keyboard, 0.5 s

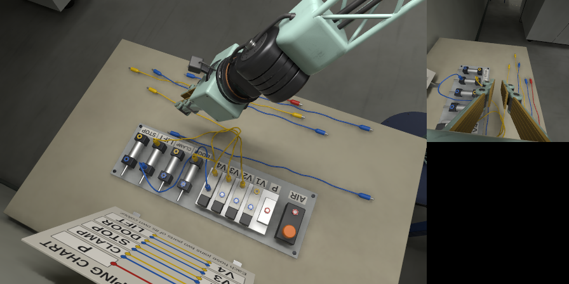R -118 631 369, -53 79 30, 47 -1 88, 21. Camera 839, -7 92 37, 100 8 0

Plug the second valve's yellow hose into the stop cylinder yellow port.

> a75 f36 w82 e1 z6
